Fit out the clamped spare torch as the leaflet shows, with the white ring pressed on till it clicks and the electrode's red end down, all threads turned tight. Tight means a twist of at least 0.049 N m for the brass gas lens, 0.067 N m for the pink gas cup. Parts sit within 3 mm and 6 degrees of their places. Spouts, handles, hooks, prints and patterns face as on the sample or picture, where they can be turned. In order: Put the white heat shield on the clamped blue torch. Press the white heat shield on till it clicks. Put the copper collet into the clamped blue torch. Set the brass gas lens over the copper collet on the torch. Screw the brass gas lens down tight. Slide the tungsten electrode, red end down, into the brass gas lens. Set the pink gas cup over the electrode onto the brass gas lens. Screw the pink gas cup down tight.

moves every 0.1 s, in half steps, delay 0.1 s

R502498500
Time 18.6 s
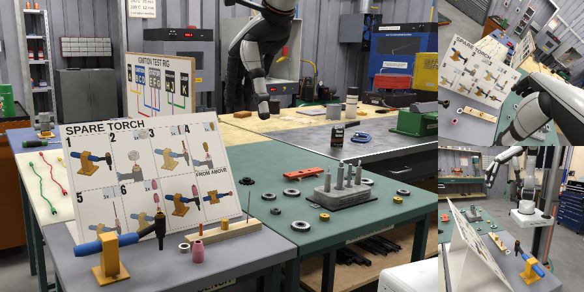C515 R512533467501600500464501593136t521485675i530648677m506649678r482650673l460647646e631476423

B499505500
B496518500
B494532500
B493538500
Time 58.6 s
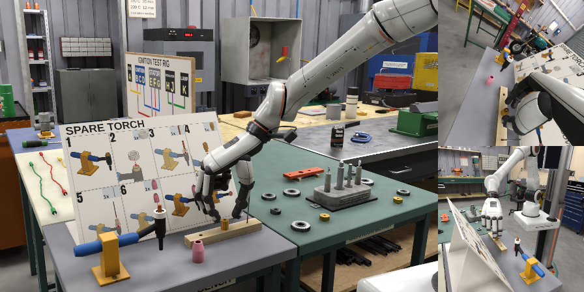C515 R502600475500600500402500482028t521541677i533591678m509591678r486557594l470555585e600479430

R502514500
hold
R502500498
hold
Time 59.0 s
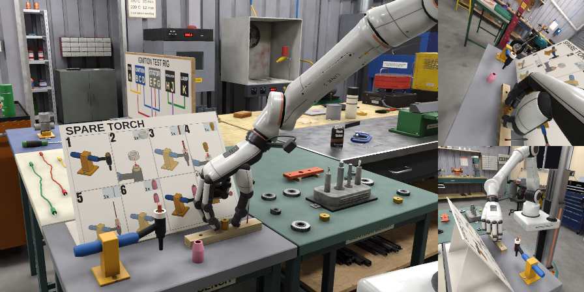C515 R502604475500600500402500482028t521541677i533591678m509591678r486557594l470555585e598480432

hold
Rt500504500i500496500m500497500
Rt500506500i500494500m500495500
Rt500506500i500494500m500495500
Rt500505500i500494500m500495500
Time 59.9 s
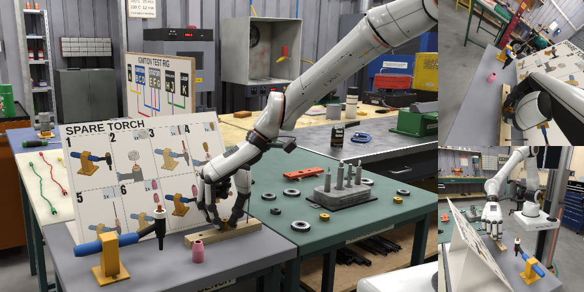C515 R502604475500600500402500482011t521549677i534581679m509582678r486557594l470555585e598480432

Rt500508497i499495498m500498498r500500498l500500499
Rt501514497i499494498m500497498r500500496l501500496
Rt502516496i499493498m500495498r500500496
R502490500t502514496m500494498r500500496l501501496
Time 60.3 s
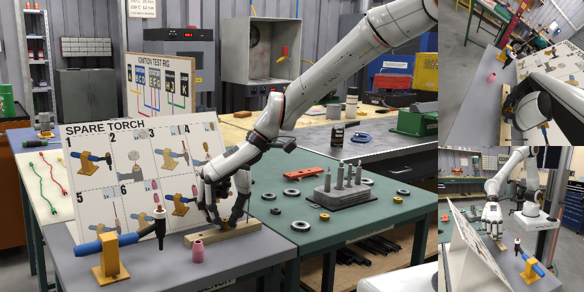C515 R502604475500600500402500482009t521550677i534580679m509582678r486557592l470555583e598480432

R502480500500498500500i498492497r500500496l501501496
R498458496500490500500r500501496
R489438489500480500500r500501496l500501497
R466426469500456500500r500501496l500501497
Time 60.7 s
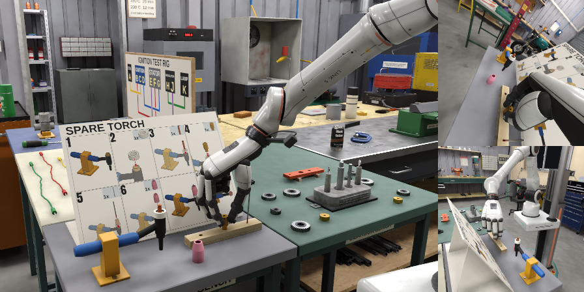C515 R501599475500600500402500478008t521551677i534580679m509581678r486557586l470556578e599479431

R444426451500430500500
R432436443500414500500t503513496r500501496l500501497
R430446442498410498500
R434450445498416498500
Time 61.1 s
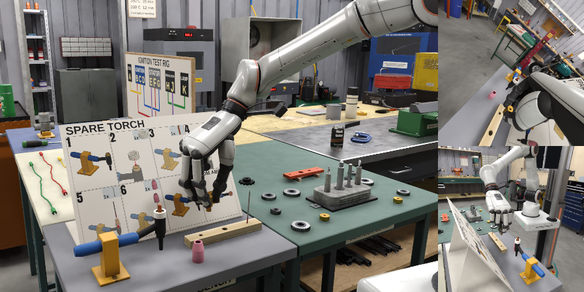C515 R490584466499600501423500436008t521551677i534580679m509581678r486558582l470558575e591482434

R440454447498422498500t502513496r499502499l500501499
R444458449496432500500
R444458451496440500500
R451464458498452498500
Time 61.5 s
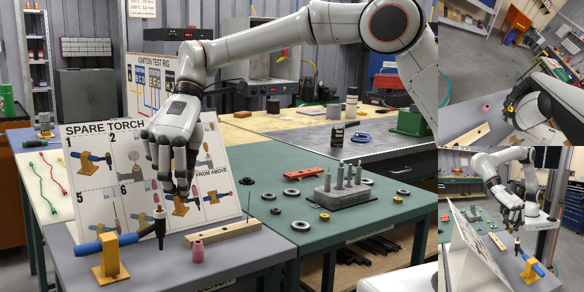C515 R476574455499600501472501404008t522551677i534580679m509581678r486560580l469559573e572493439

R464474467498470498500
R480484478498484500500
R493492489
R500496496
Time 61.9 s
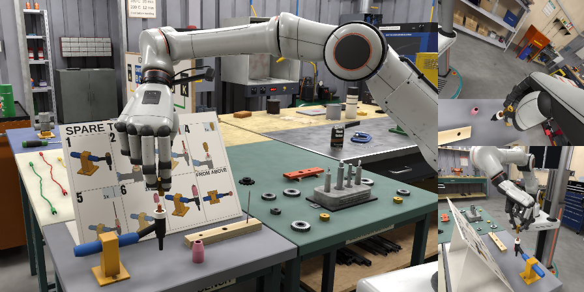C515 R468569448500600500497500400008t522551677i534580679m509581678r486560580l469559573e559504440

hold
hold
R502506500498500498500
R502516500496500498500
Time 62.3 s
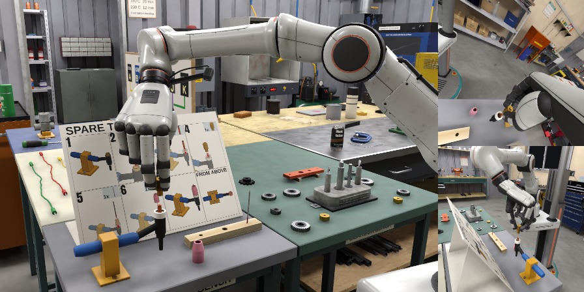C515 R468568447500600499498499400008t522551677i534580679m509581678r486560580l469559573e559504440

R500522500
R502522500
R502522498
R502518498500500500500
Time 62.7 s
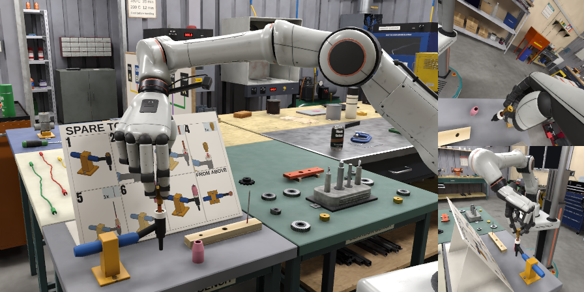C515 R467574448501600498498498400008t522551677i534580679m509581678r486560580l469559573e558506441

R504508498
R504500500
hold
hold
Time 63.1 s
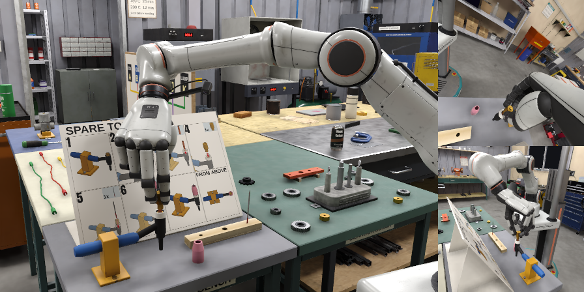C515 R468576448501600498498498400008t522551677i534580679m509581678r486560580l469559573e557506441

R502498498
hold
hold
R502504498
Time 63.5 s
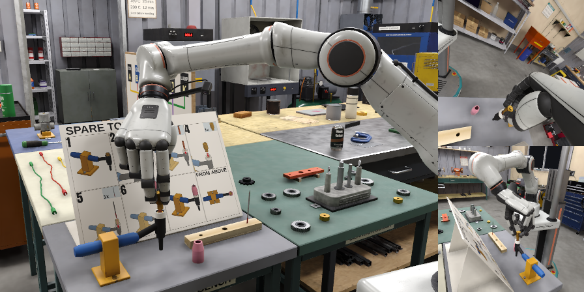C515 R467576448501600498498498400008t522551677i534580679m509581678r486560580l469559573e557506441

R502510500
R504514500
R504512498
R502506498
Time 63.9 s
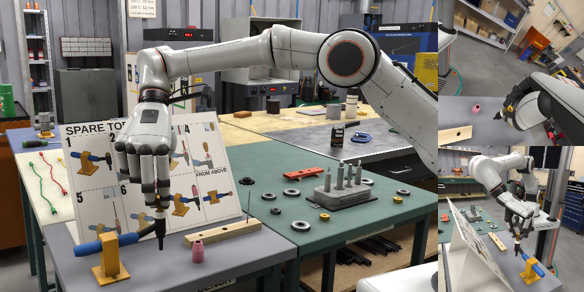C515 R468578448501600498498498400008t522551677i534580679m509581678r486560580l469559573e557506441

R502504500500504500500
R504504500500524500500
R506500498502548502500
R506500498504568502500
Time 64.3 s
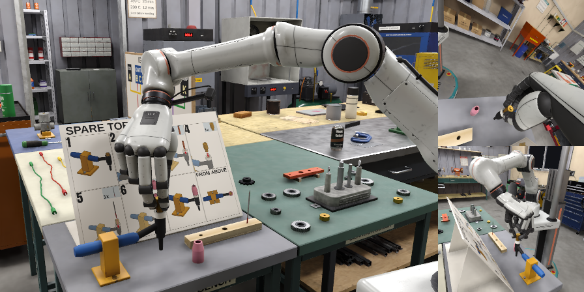C515 R467579448501600498485498401008t521551677i534580678m509581678r486560580l469559573e559504441

R506500498504580502500
R506500498502584502500
R506500498502582504500
R506500498502582504500
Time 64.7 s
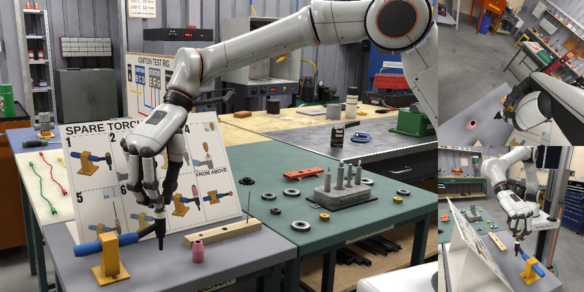C515 R468579447501600499432500426008t521551677i534580678m509581678r485560580l469559573e575490435

R506500498502576502500
R506500498502568502500
R504500498502560502500t503512497i498491497m499494497r500501499
R504500498502554502500
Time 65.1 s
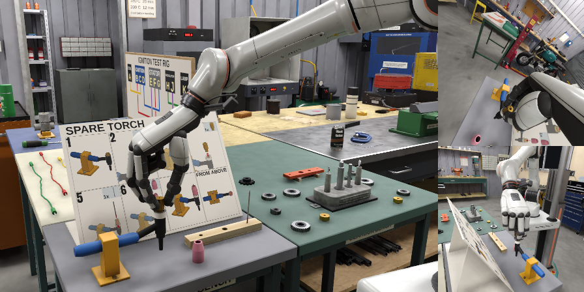C515 R468579447501600499404500473008t521551676i534580678m509581678r486560580l469559573e588482426

R504500498502550502500
R504500498502544500500
R504500498502540500500
R504500496502538500500
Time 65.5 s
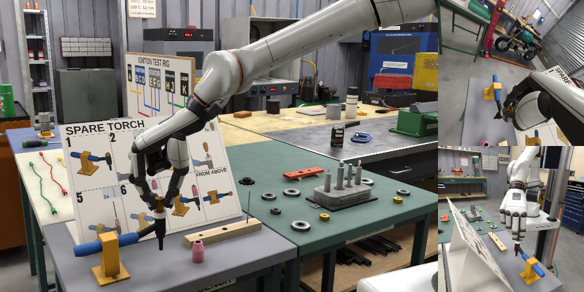C515 R468579447500600499400500509008t522551677i534580679m508581677r486561580l469559572e594479422

R504500496502538500500
R504500498502540500500
R502500496502540500500
R502500496502542500500
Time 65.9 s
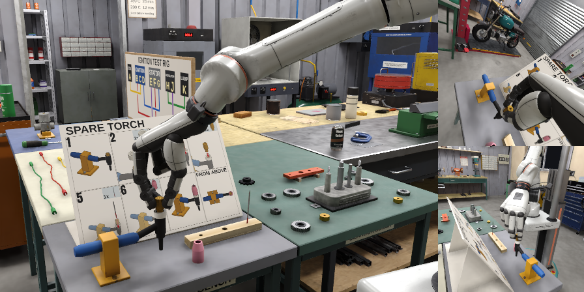C515 R468579447499600499408500538008t522552677i534581679m508581677r486561580l469559572e596479419

R502500496500546498500
R502500496500554498500
R502500498500560498500
R502500498502570498500
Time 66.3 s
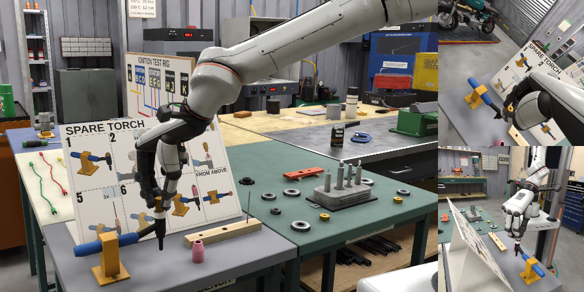C515 R468579447499600499428500569008t522552677i534581679m508581677r486561580l469559572e594479417

R500500498502584498500
R500500498502588498500
R500500498500580498500
R500500498500558498500
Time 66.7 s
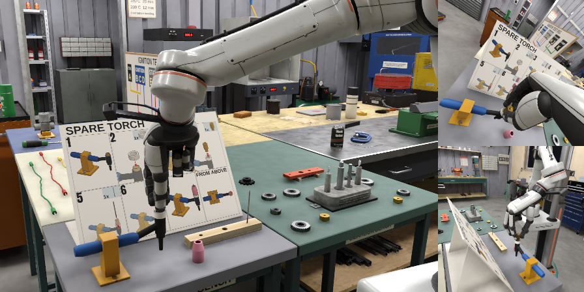C515 R468579447499600500481500598008t522552677i534581679m508581677r486561580l469559572e582484415

R502500498500528498500
hold
hold
R502500500500498498500t501510497i498491497m500496498
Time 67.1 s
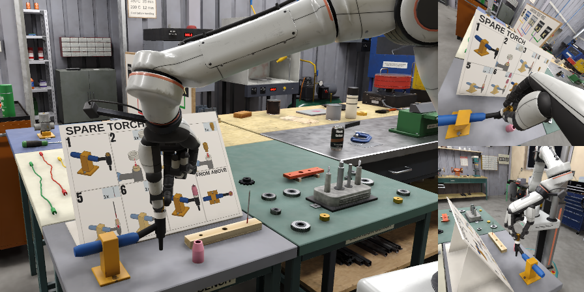C515 R468579447499600500500500600008t522552677i534581679m508581677r486561580l469559572e574488414

R502500500500496498500t500504499i499496499m500498499
R502500500498492500500t500499500i500501500m500501500
R502500500498486500500t500499500i500501500m500501500
R504500500494468500500t500498500i500502500m500502500
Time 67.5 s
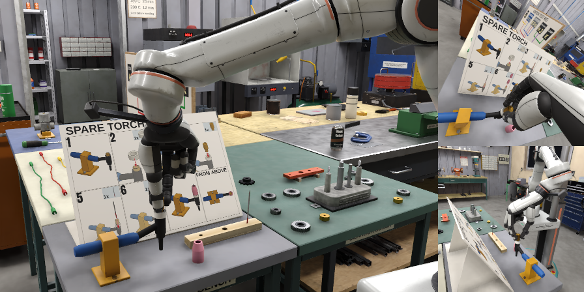C515 R468579447500600499495501600010t522550677i535582679m508582677r486561580l469559572e574487414

R502498502490448499500t500498500i500502500m500502500
R502496504490432497500t500496500i500505500m500505500r500500501l500500501
R500496502490424497500t500496500i499506499m500507500r500497504l500500504
R500496502488426497500i499504499m501504500r500497509l500499505
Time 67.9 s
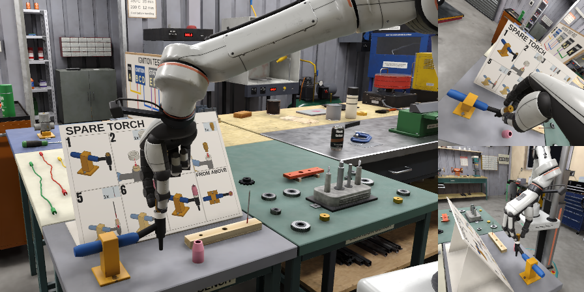C515 R468580447505600493455508589017t522547677i535586679m508586677r486560580l468559573e583483416

R500494504490432495500i499501500m501501501r500500506l501497508
R498494504492438495500i500499500r500499504
R498494502494442496500m500499500r500500503l501499503
R498496502494442494500l501500502
